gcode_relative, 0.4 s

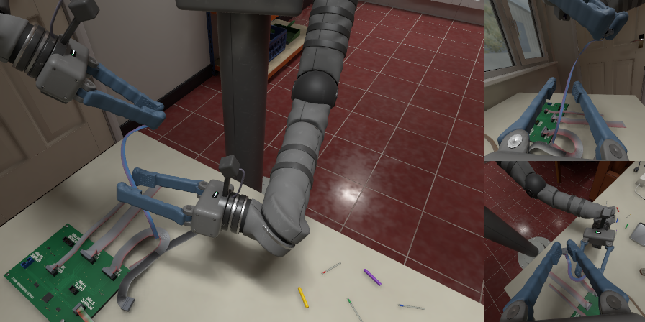R 517 -60 269, -27 66 -70, 90 43 7, 11. L 592 -86 174, -7 -99 12, -94 3 -33, 36. Camera 913 159 593, -69 -13 -71, -17 98 -1

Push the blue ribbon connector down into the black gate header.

T1 G91 G1 X0.0 Y0.0 Z0.0 A0.0 B0.0 C0.0 S6.7
T2 G91 G1 X0.0 Y0.0 Z0.0 A0.0 B0.0 C0.0 S0.0
